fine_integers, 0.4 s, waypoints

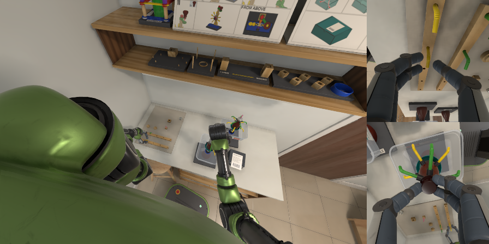R 483 28 295, 0 0 -100, -100 -4 0, 15, tips 0 -16 144, 12 16 146, -12 15 146. L 339 532 62, 15 -29 -95, 96 26 8, 16, tips 0 17 146, 12 -16 147, -12 -16 147. Base. Camera 94 36 1019, 48 26 -83, 48 -88 0
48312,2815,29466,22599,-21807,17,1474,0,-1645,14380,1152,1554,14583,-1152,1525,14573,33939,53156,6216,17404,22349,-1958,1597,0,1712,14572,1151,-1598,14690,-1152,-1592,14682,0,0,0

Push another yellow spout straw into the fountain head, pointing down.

48373,2797,29303,22635,-21793,71,8,0,240,13579,1152,13,13949,-1152,-89,13914,33970,53067,5849,17415,22342,-1952,1434,0,1466,14571,1151,-1335,14686,-1152,-1348,14681,10,2,0
